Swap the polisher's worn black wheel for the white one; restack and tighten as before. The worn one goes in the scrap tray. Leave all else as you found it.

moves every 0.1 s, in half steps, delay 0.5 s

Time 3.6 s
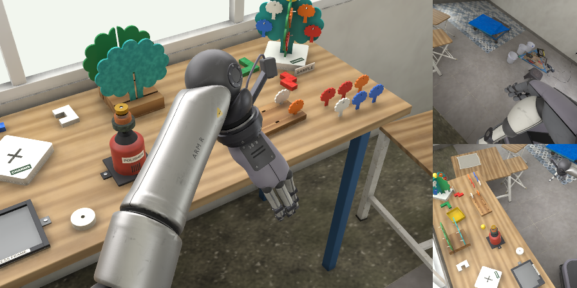C540 R516626379505590544561532428080t513490603i518589604m503590605r489590602e475608311

R402578522492406505500e562528517
R402568518502410497500e560530513
R403552513512414491500e558530509
R403532509522418490500e556532508
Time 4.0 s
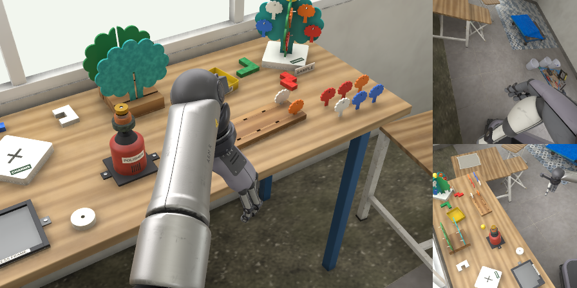C540 R500641388470592525584538462080t513490603i518589604m503590605r489590602e484610312

R406510504530422493500e555532503
R409490498536428494500e551530501
R417474494538436495500e545528499
R424464491540444496500e540526499
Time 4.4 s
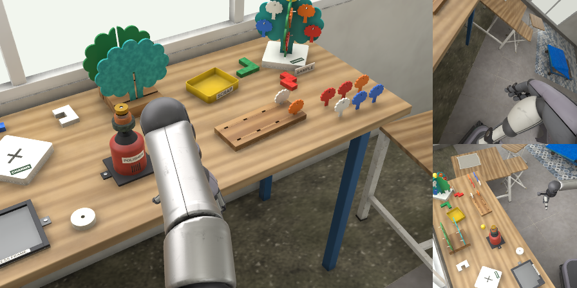C540 R483655391461592500592539511080t513490603i518589604m503590605r489590602e495615315

R435458488539452498500e535524496
R446458485536458499500e531522495
R456460484532466498500e526518495
R466464486526474500500e521514496
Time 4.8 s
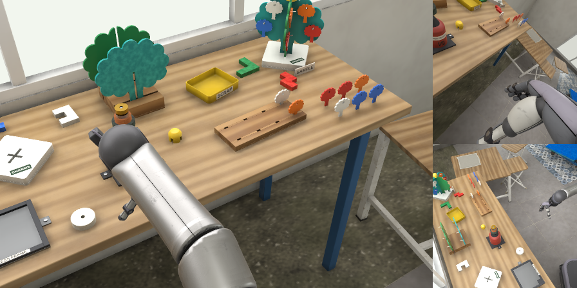C540 R465656392467594501575525562080t513490603i518589604m503590605r489590602e506621316

R476474490519482500500e514510497
R485484493512490500500e508508498
hold
hold
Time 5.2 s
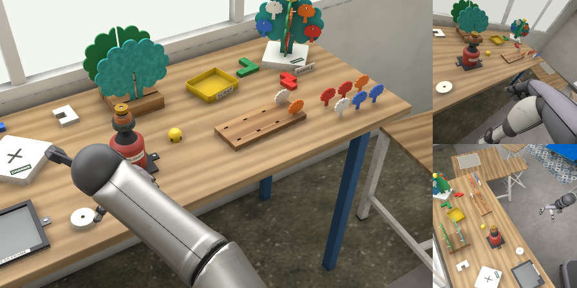C540 R456650391467593512557510581080t513490603i518589604m503590605r489590602e510624315

hold
hold
hold
R497498498
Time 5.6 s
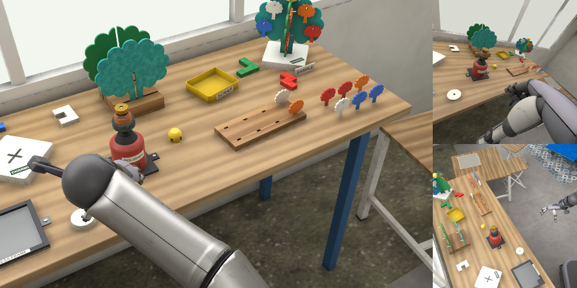C540 R452646390465592519548500588080t513490603i518589604m503590605r489590602e513626314

hold
R495498497
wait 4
B501498501
B504493504
B508487508
